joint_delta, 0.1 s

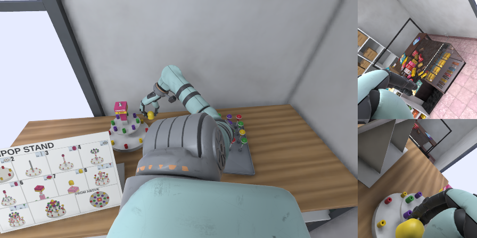R joints -24 42 56 88 108 -103 -22, 173 -648 196, -1 0 -100, 99 16 0, 23, tips 13 21 104, 20 57 105, 5 57 105. L joints 105 90 -62 108 131 -108 80, 414 291 606, 0 0 -100, -100 0 0, 81, tips 13 10 103, 18 -89 104, 3 -90 105. Torso joints 431. Base. Head -85 44. Camera -1 -83 718, 6 -72 -69, -100 -9 0

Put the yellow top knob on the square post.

R558569462443522485508485t501514496i499494498m500492498 L499500500500500501500500 B500500500
